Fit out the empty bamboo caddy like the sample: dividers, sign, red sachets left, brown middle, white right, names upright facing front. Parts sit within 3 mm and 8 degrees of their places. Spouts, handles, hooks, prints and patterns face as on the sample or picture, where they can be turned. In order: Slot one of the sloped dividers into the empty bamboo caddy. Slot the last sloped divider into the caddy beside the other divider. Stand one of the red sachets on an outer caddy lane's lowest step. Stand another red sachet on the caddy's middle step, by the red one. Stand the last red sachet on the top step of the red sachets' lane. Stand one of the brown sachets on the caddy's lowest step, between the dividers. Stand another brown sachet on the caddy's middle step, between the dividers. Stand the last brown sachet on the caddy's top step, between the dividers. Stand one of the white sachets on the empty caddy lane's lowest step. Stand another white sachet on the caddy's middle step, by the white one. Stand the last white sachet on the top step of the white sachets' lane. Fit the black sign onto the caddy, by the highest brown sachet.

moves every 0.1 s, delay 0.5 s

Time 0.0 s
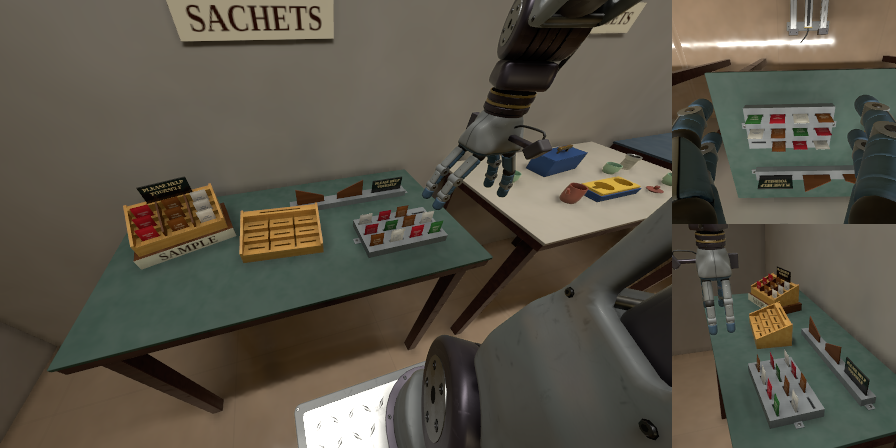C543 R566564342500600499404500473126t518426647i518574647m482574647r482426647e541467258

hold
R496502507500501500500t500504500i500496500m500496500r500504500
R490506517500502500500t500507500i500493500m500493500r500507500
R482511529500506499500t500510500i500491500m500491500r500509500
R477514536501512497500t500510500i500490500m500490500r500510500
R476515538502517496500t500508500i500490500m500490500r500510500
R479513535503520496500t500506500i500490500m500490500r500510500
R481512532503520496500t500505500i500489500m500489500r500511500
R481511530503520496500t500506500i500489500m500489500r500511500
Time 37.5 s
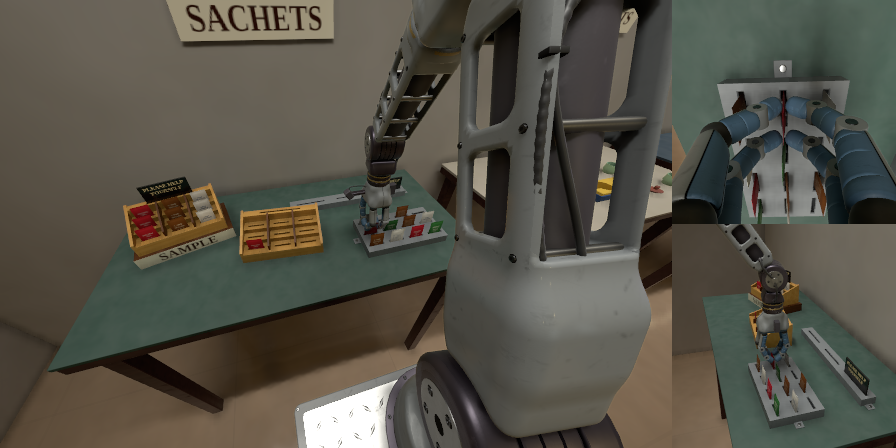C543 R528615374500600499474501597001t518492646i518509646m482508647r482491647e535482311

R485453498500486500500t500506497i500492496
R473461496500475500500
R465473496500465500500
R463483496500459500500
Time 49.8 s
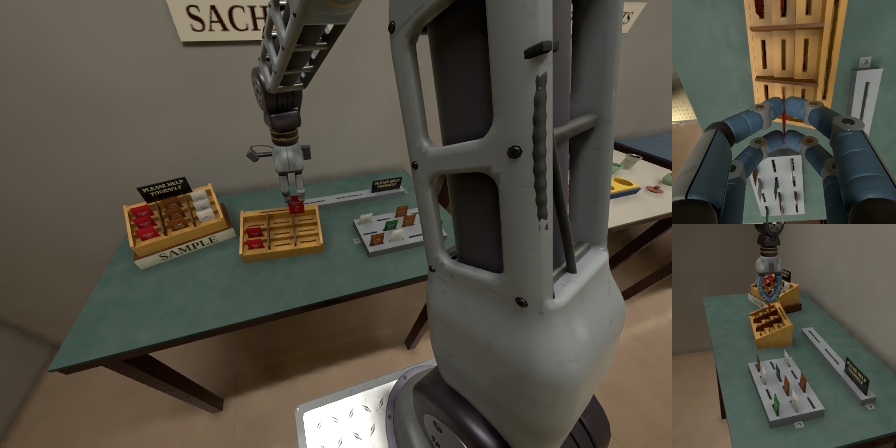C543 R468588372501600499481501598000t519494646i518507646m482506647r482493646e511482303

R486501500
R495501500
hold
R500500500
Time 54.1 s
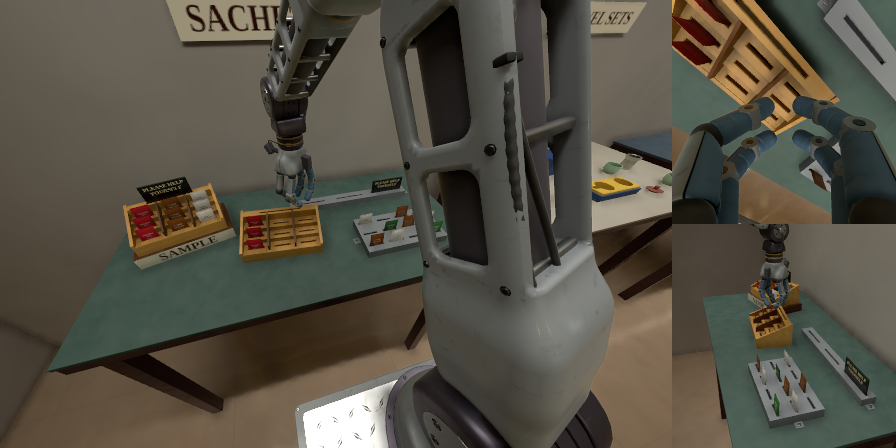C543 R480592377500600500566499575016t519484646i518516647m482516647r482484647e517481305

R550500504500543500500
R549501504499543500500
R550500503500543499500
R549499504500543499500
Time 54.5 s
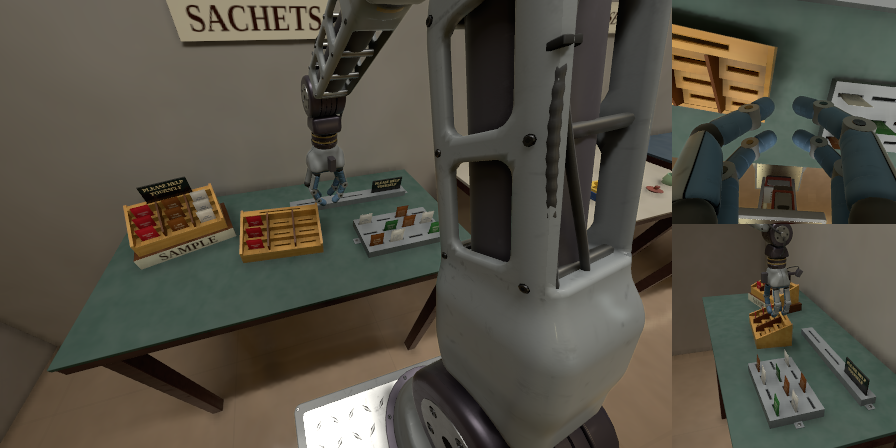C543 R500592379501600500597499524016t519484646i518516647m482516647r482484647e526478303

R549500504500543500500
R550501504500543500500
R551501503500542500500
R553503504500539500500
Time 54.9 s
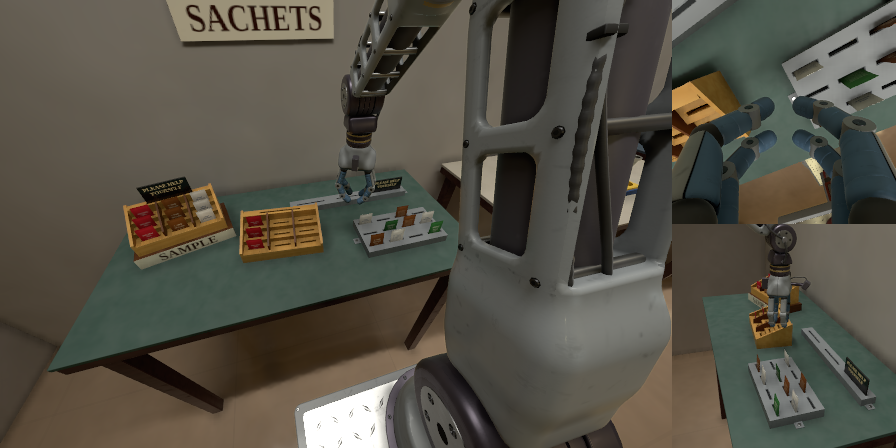C543 R519592380500600499594500466016t519484646i518516647m482516647r482484647e533477303

R554507505500533500500
R548512504500523499500
R537518503500513499500
R520530502
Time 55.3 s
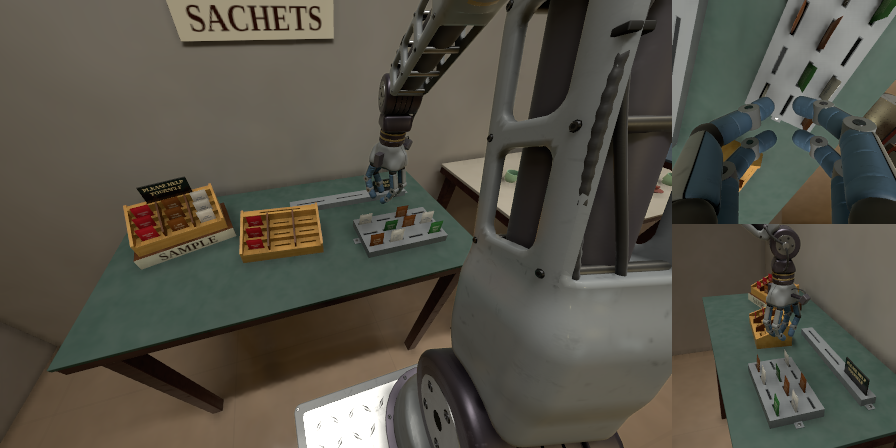C543 R539592381500600499559500419016t519484646i518516647m482516647r482484647e541477303

R508540501
R500541500
R500535500
R499523500
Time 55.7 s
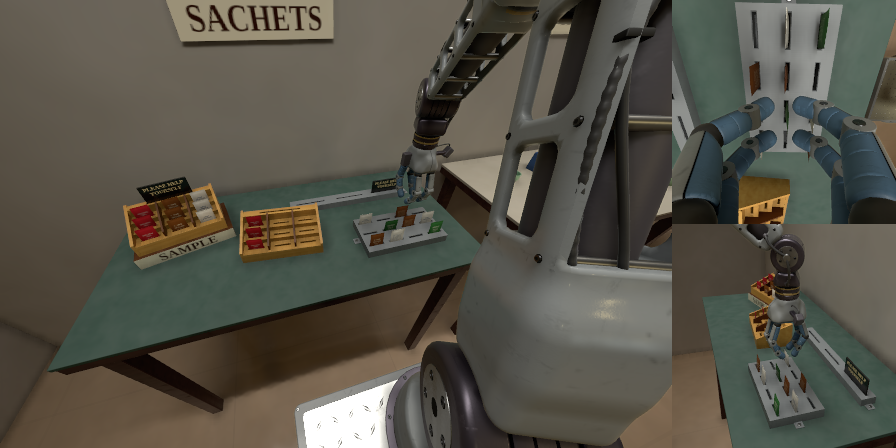C543 R558597383500600499527500404016t519484646i518516647m482516647r482484647e548479307

R500513500
R500505500
R500502500
hold
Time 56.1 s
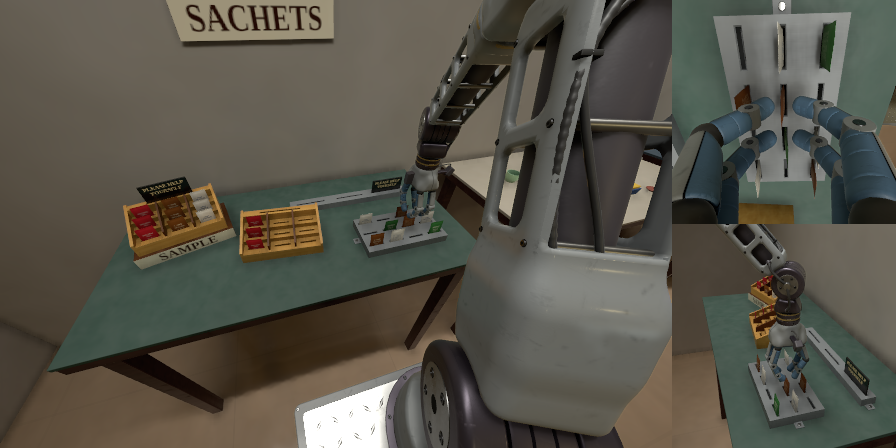C543 R560613383500600499527499404016t519484646i518516647m482516647r482484647e550484315

hold
hold
R500500500t500503500i500497500m500495500r500504500
R500501500t500504500i500495500m500494500r500506500
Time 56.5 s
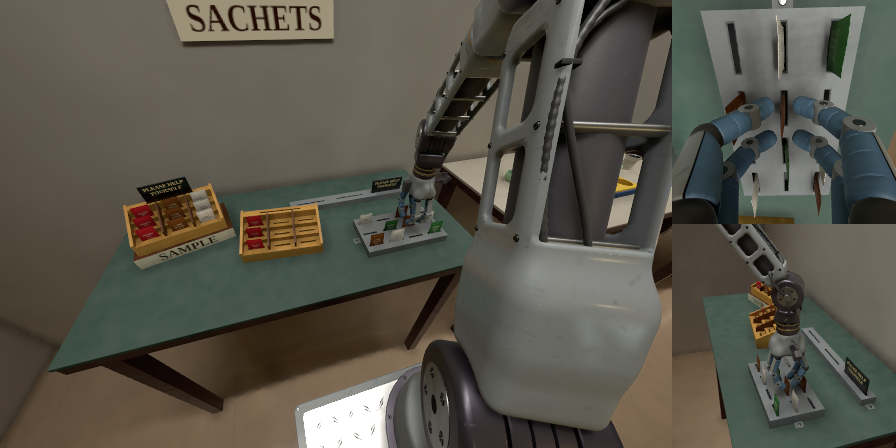C543 R560615383500600499527500404016t519484646i518516647m482516647r482484647e550485317

Rt500504500i500495500m500494500
R500500500t500504500i500495500m500494499r500506499
R500498500t500504500i500495500m500494499r500506499
R500498500t500504500i500495500m500495500r500505500
R500497500t500504500i500495500m500499500r500499500
R500496500t500501500i500499499m500498499r500502499
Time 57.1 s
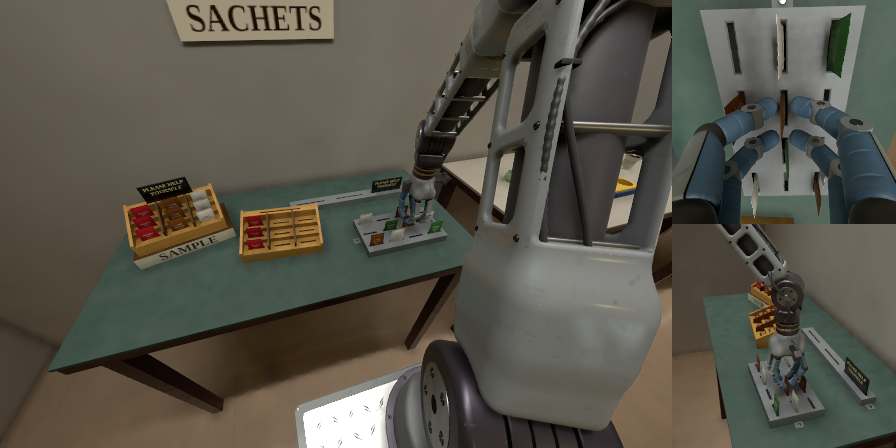C543 R560615383500600500527500404007t519488646i518511647m482510647r482490647e550485317

R500487500t500503498i500494497m500493496r500508496
R500476499t500505497i500491495m500490495r500511495
R499461499i500491496r500510496
R495453499500497500500
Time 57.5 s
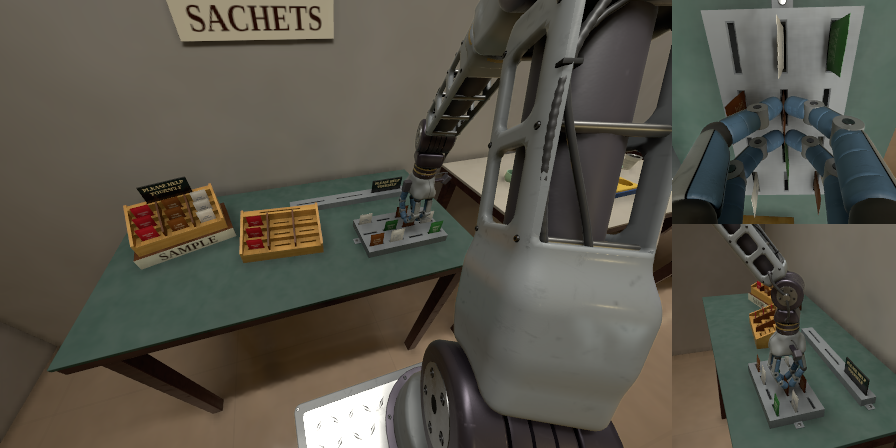C543 R560615383500600500527500404000t519492647i518508647m482508648r482492647e550485317

R482453497500488500500t500505498
R469460494499477500500r500510496
R460473492499466500500m500490496
R457483491500459500500t500506498r500511496
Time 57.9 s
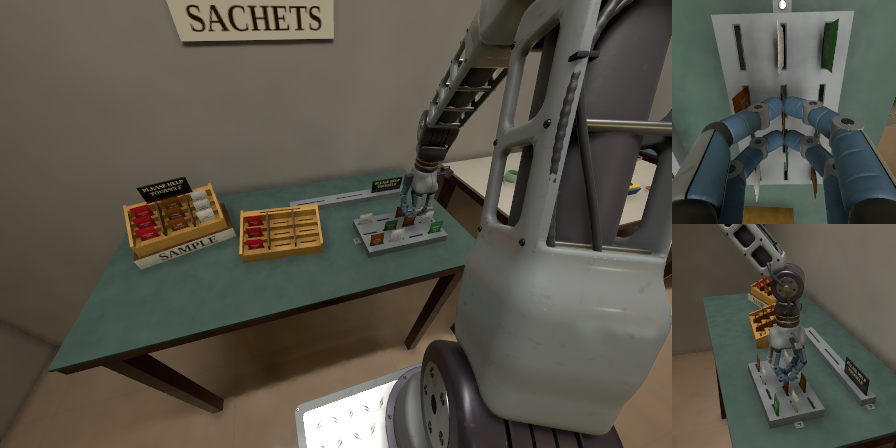C543 R560606383500600500527500404000t519493646i518507646m482506646r482493646e549482311

R455492491500456500500
R456495491500456500500i500491496
R456499492500456500500m500489495
R456499491500455501500
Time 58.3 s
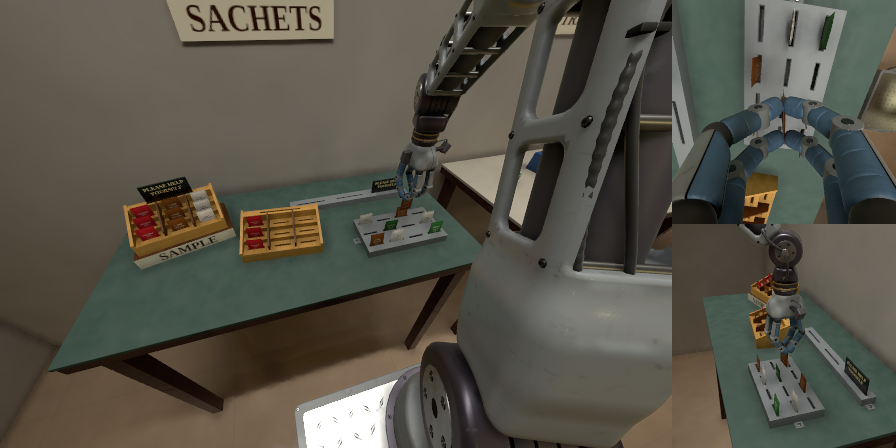C543 R548589380500600499558499419000t519493646i518507646m482507646r482493646e544476301

R456500491500455501500
R456501491500456500500
R456501491500456500500
R456500491499455500500
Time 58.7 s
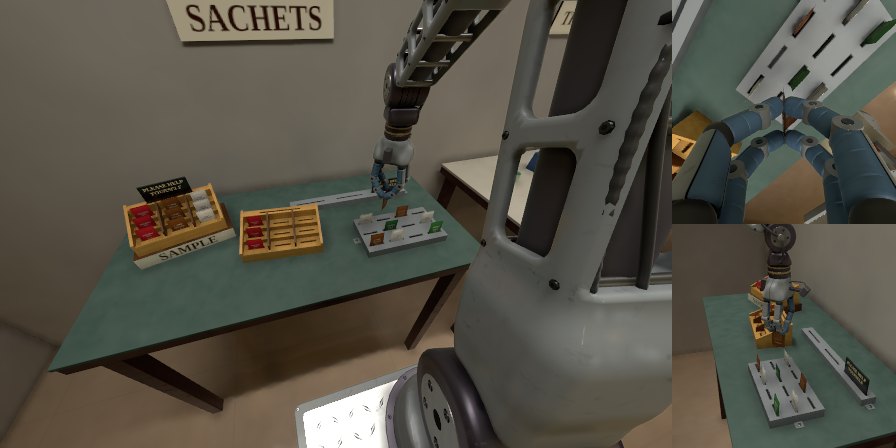C543 R530587377501600500594499467000t519493646i518507646m482507647r482493647e538475297

R456500491499455501500
R456500491500456501500
R456500491500456501500
R456500492500455500500
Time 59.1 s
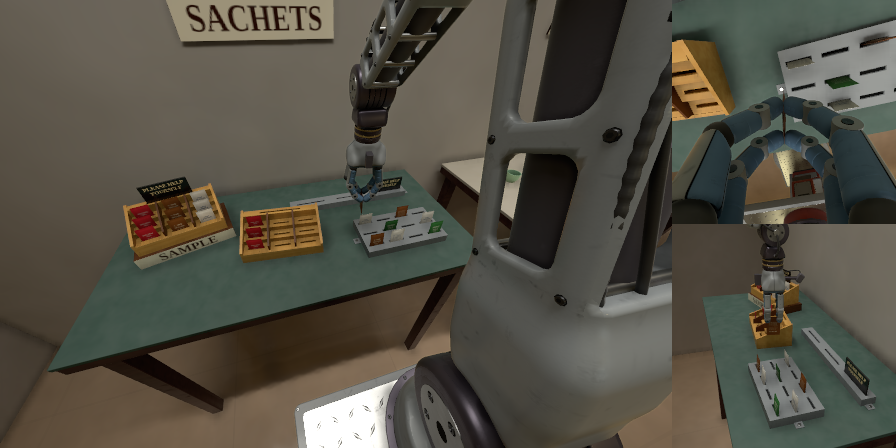C543 R514587374501600500598499520000t519493646i518507646m482507647r482493647e532474296

R456502492500455500500
R456502491500456500500
R452502490500457500500
R450503490499460500500
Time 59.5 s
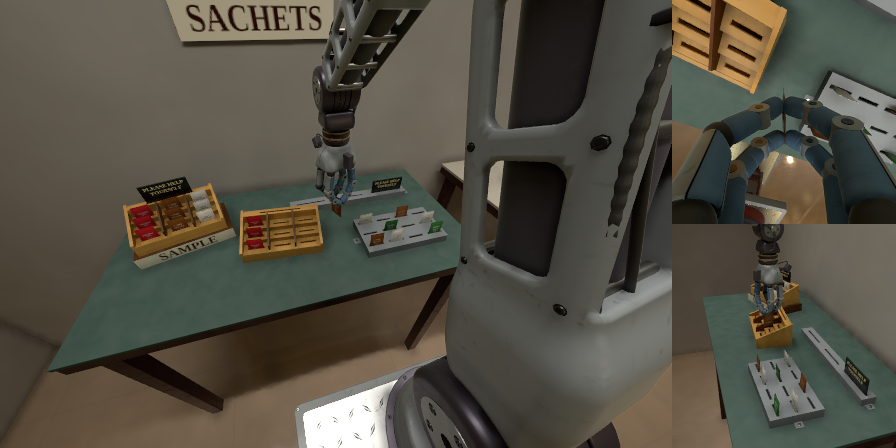C543 R497587370500600500568500573000t519493646i518507646m482507647r482493647e526475296

R453504491499470501500
R461503492499482501500
R473502494500492501500
R485501497
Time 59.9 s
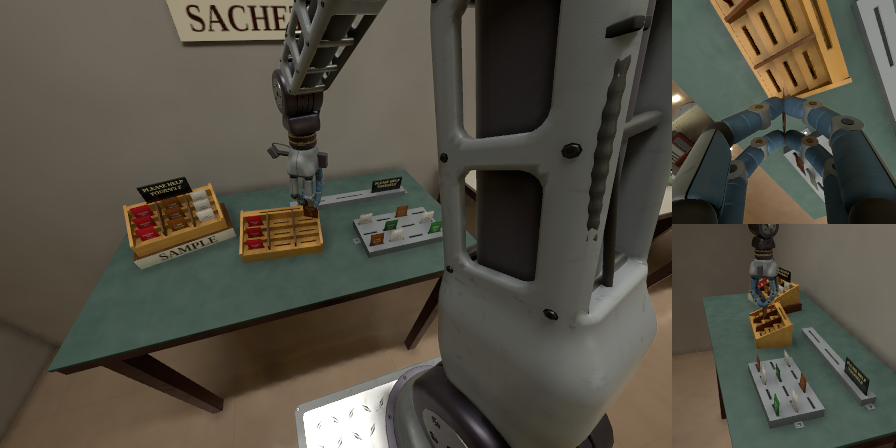C543 R476588367501600500506500600000t519493646i518507646m482507647r482493647e519477297

R495500499
hold
R500500500
hold
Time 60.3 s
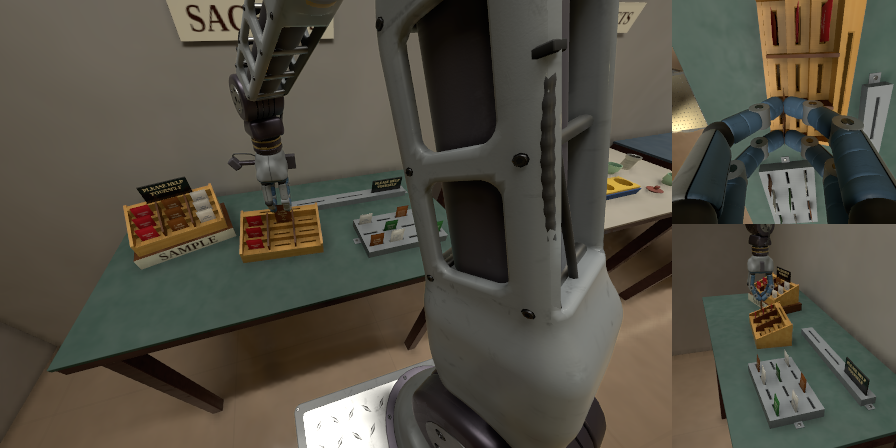C543 R463589364501600499483501599000t519493646i518507646m482507647r482493647e512480298

hold
R501510496
R501521493501500500500
R501535492
R501540494502500501500
R501538497
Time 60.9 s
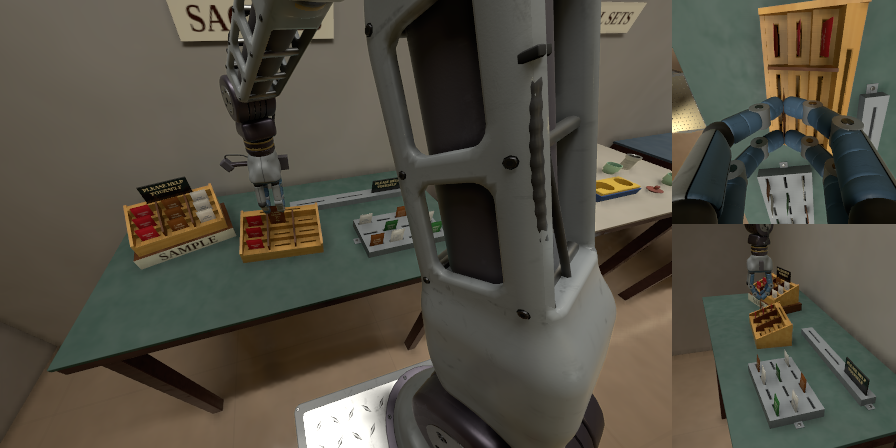C543 R461589364500600499483501599000t519493646i518507646m482507647r482493647e511480298

R500529499
R500523500
R500520500
R500515500
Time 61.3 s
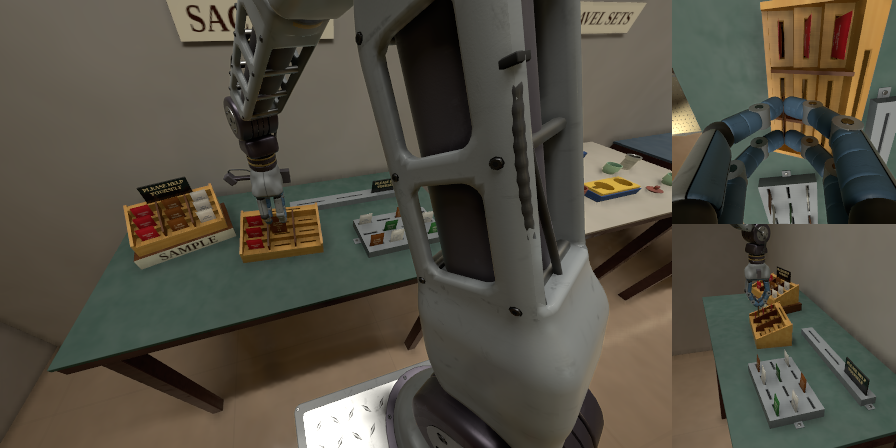C543 R462601361500600501483499599000t519493646i518507646m482507647r482493647e508482301

R500510500
R500504500
hold
hold
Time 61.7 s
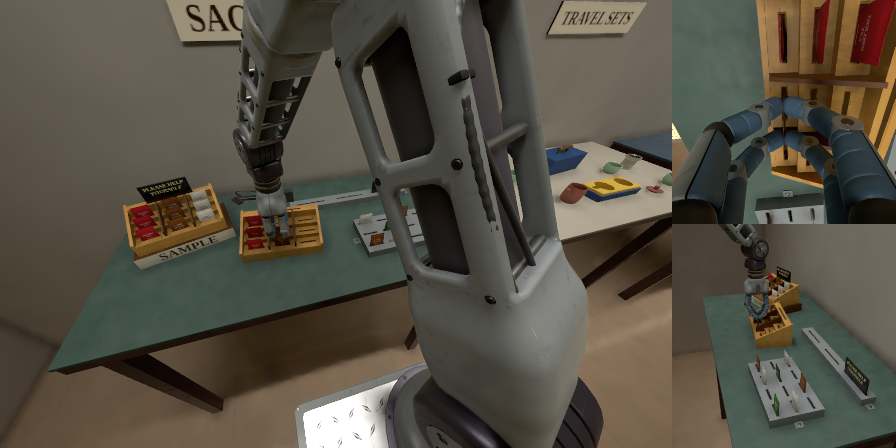C543 R462612361500600501483499599000t519493646i518507646m482507647r482493647e505485305

R500500500t500504498i500494498m500492497r500508496
R500501500t500501499i500498499m500497499r500503499
Rt500499500i500501500m500501500r500499500
hold
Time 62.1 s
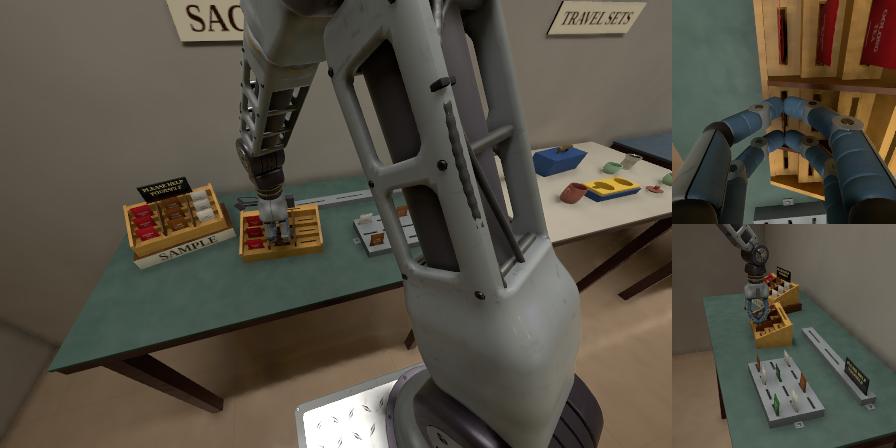C543 R462614361499600501483499599000t519493646i518507646m482507647r482493647e504486306

Rt500499500i500501500m500501500r500499500
Rt500499500
Rt500497500i500503500m500503500r500497500
R500498500t500494500i500506500m500507500r500493500
R500488500t500494500i500506500r500493500
R501476500i500505500
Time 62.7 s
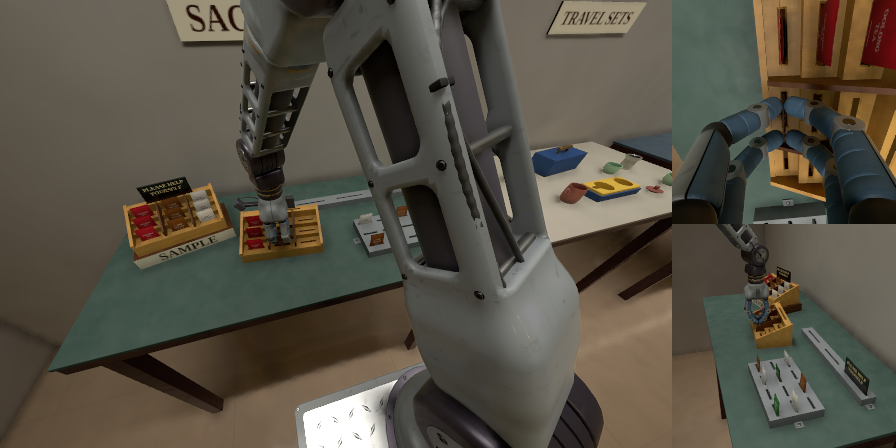C543 R462614361499600501483499599001t519491646i518509647m482509647r482492647e504486306

R506466500500499500500
R514463500
R530468501
R545477502499499500500m500500499
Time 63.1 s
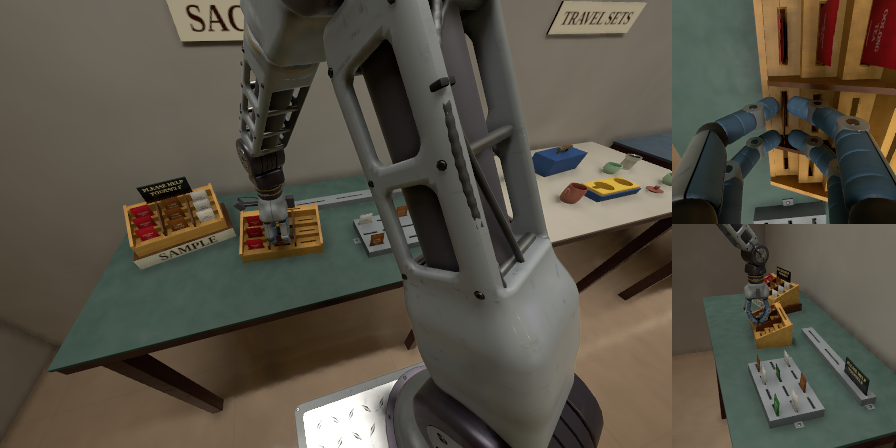C543 R462613361500600501483499599011t519486646i518513647m482514647r482486647e505485305

R555487502499498499500
R557492502499497499500
R558497502500497499500
R559499502500497499500
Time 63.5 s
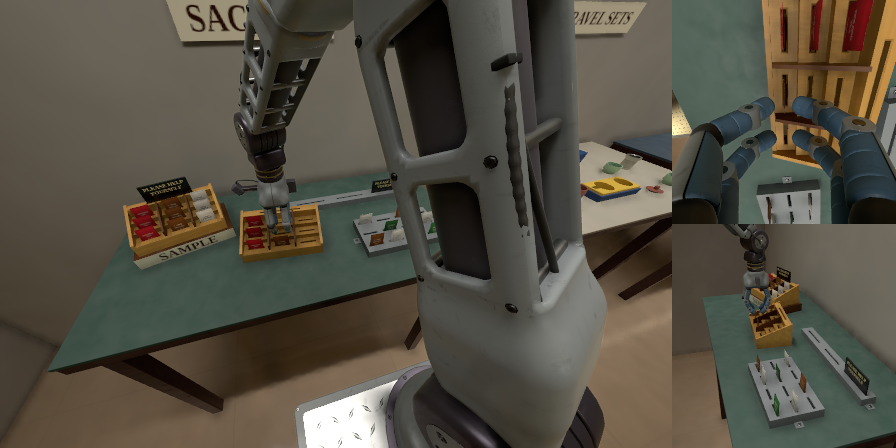C543 R470598361499600501482498598016t519484646i518516647m482516647r482484647e512480299

R559500502
R558500502499498499500
R558502501499498499500
R557504501499497499500
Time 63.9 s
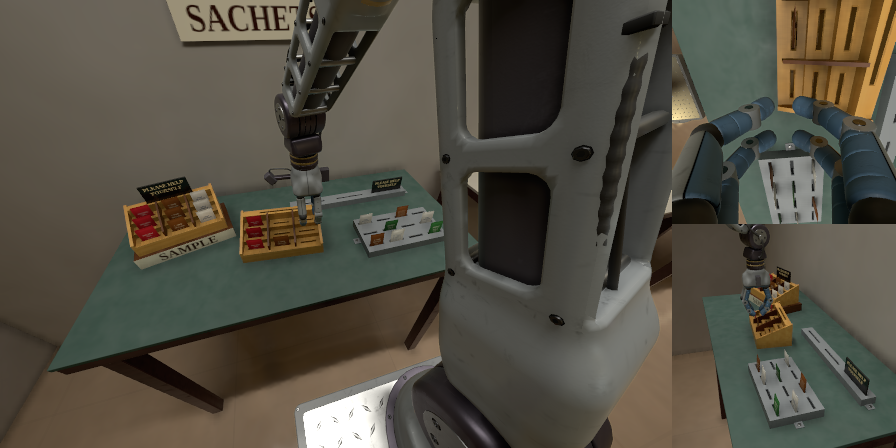C543 R493595362499600500478499598016t519484646i518516647m482515646r482484647e523475294

R553509502
R545514502
R529524501
R513532500
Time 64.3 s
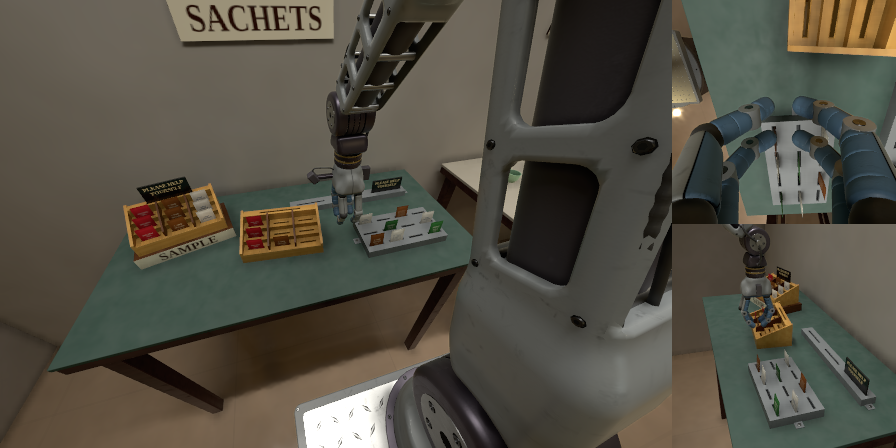C543 R513596362500600500476500597016t519484646i518516647m482515646r482484647e532473292

R503536500
R500532500
R500523500
R500513500
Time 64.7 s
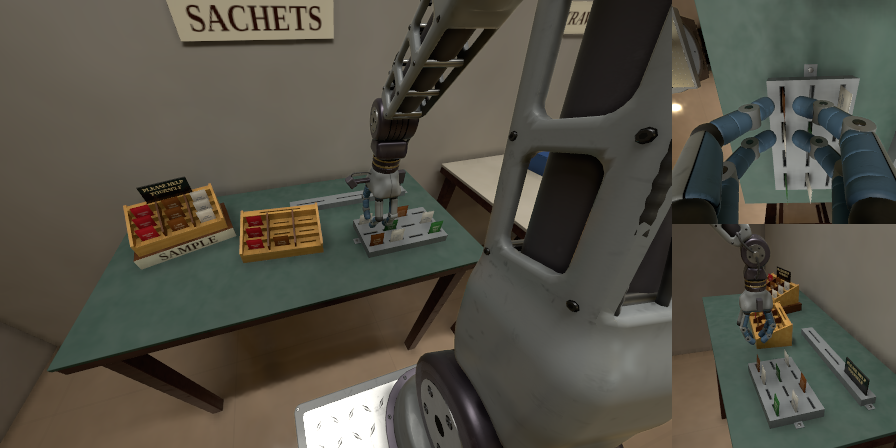C543 R531601362500600499474501597016t519484646i518516647m482515646r482484647e538474294

R500505500
hold
hold
hold
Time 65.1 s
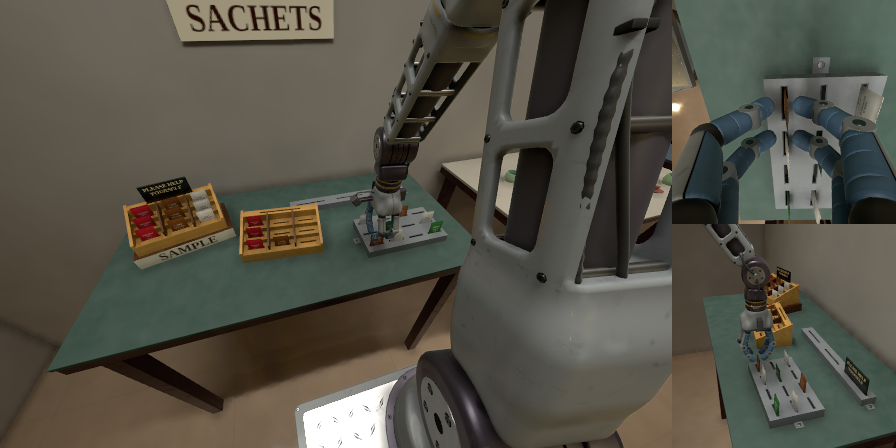C543 R532614362500600499474501597016t519484646i518516647m482516646r482484647e537477304

Rt500503500i500497500m500497500r500505499
R500501501t500505500i500495500m500496500r500506499
Ri500495500m500496500r500506499
Rt500505500i500495500m500496500r500505500
R500498500t500504500i500495500m500496500r500504500
Rt500504500i500495500m500496500r500504500
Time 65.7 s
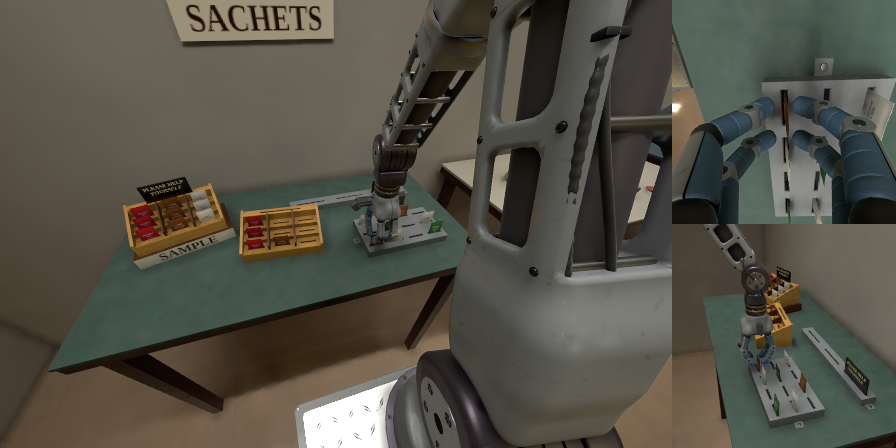C543 R532615362500600499474501597014t519485646i518515647m482515646r482485647e537478305

R500497500t500505500i500495500m500496500r500504500
R500496500t499500500i500499500m500498500r500501500
R500487500t500503498i500494497m500495498r500505498
R500478500t500506496i500488494m500490495r500510495
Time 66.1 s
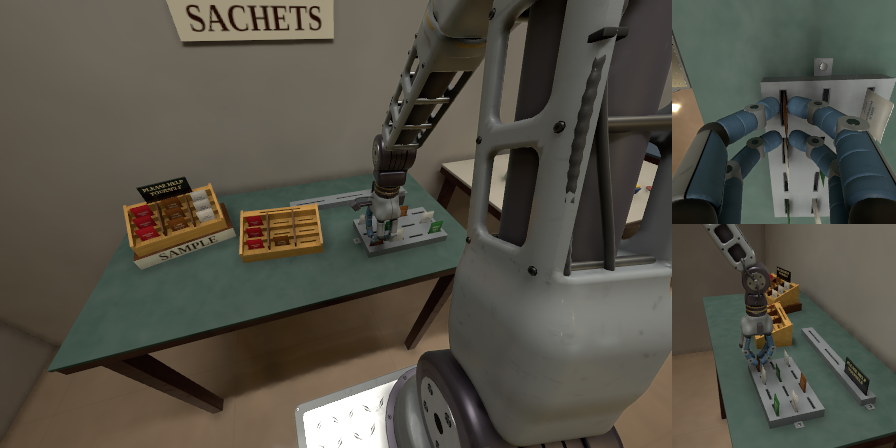C543 R532615362500600499474501597003t519491646i518510647m482511646r482491646e537478305

R499464499t500507497i500489495
R497456500i500490496
R486454500i500491496m500492496
R474460502
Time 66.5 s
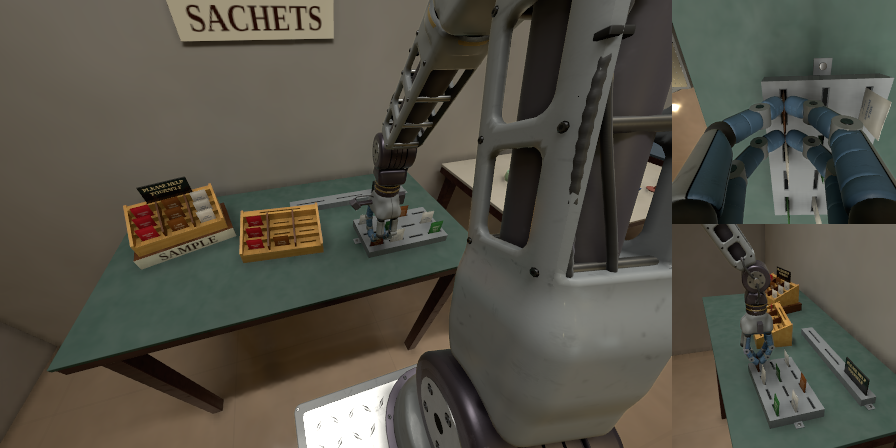C543 R532614362500600499474501597000t518492647i518508648m482509647r482493647e537477303

R459470502500501500500
R451480503500502500500
R445490503500503500500
R444495504
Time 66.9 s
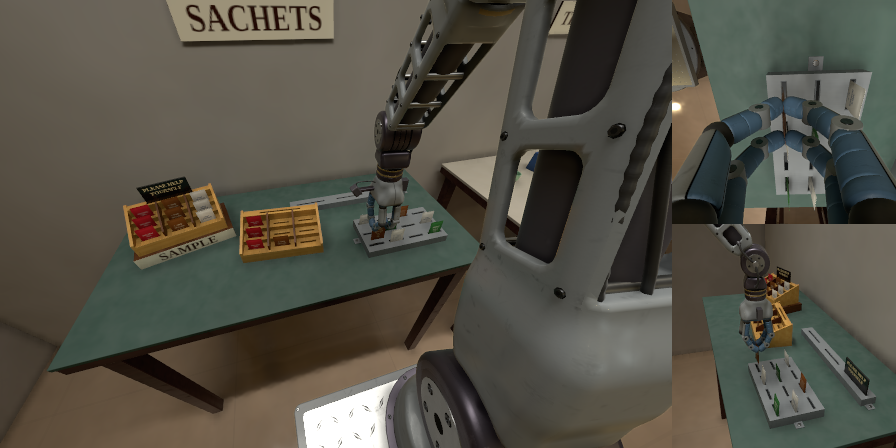C543 R531599363500600499474501597000t518493646i518507647m482507646r482494646e537473292

R443499504500502501500
R443500504500502501500
R443501503500503501500
R443501503
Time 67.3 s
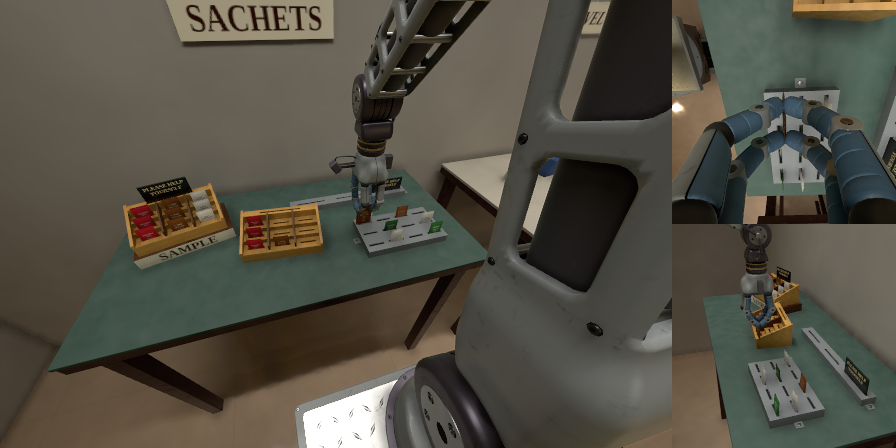C543 R514588364501600500476501597000t518493646i518507647m482508646r482494646e533472289

R443502503500502501500
R445504503500502500500
R453504503500502500500
R463503503
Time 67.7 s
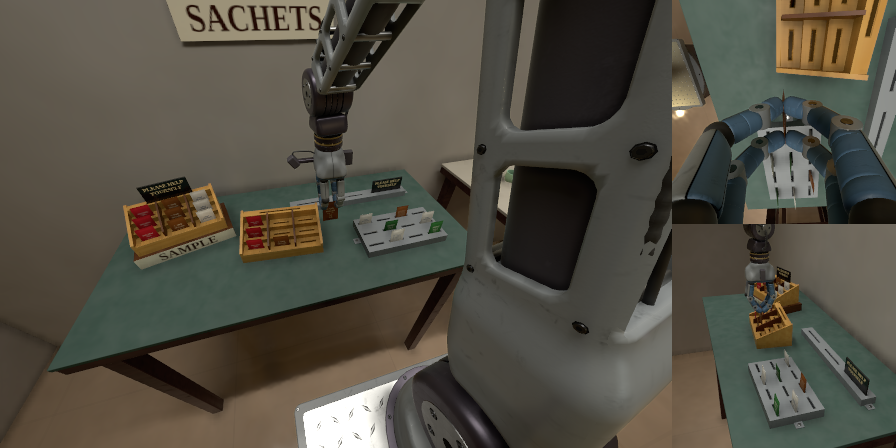C543 R492587365501600500479501598000t518493646i518507647m482508646r482494646e524475294

R477502502
R487502501
hold
R498500500500500501500
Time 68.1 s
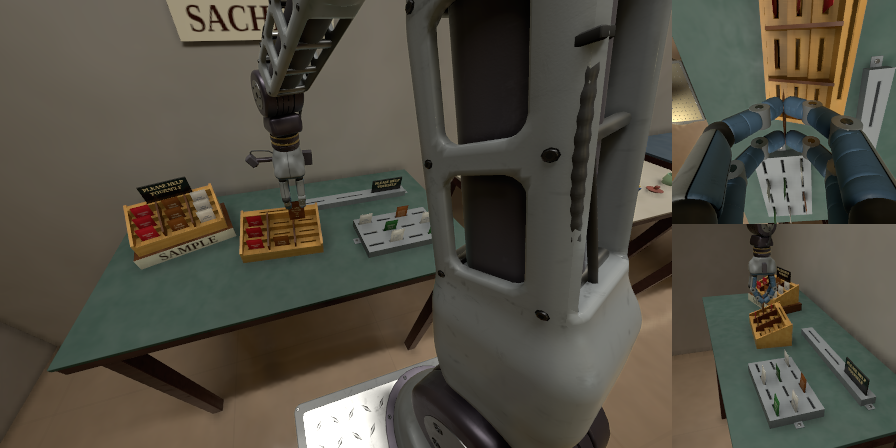C543 R470588367501600500482501598000t518493646i518507647m482508646r482494646e513479299

hold
hold
hold
R500509502500501500500
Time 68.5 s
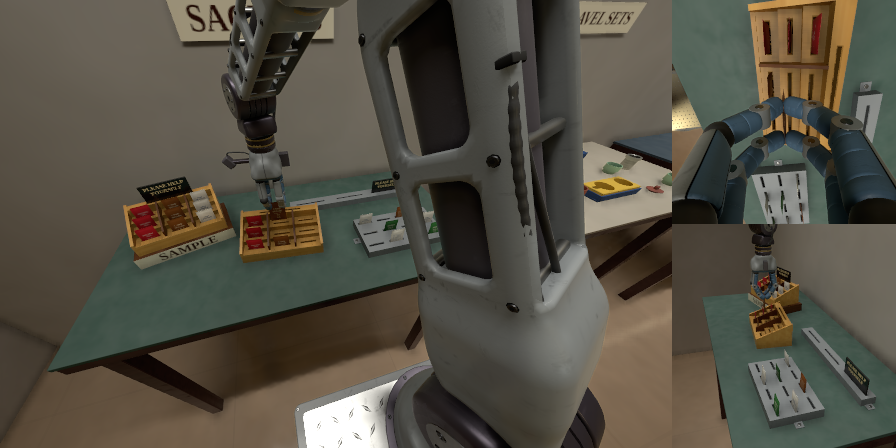C543 R461589367501600500483500598000t518493646i518507647m482508646r482494646e510481301

R499520504501501500500
R499531505502502500500
R499534503503502500500
R500531502
R500523501
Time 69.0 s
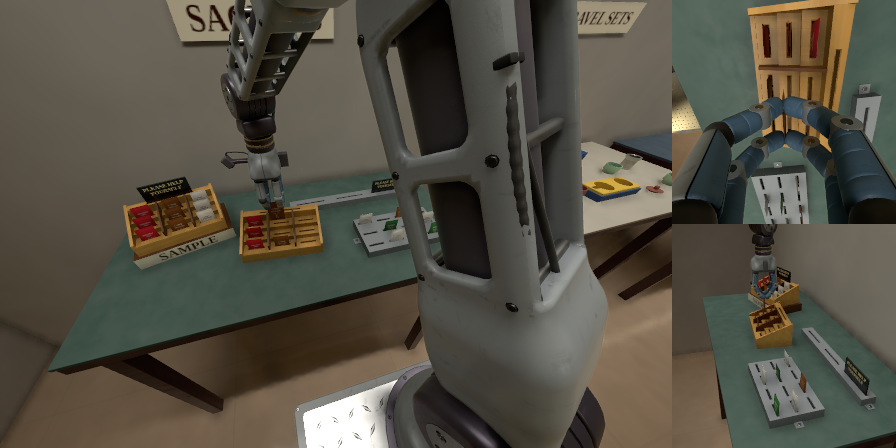C543 R461590368500600500483500599000t518493646i518507647m482508646r482494646e510481301

R500519500
R500518500
R500514500
R500509500
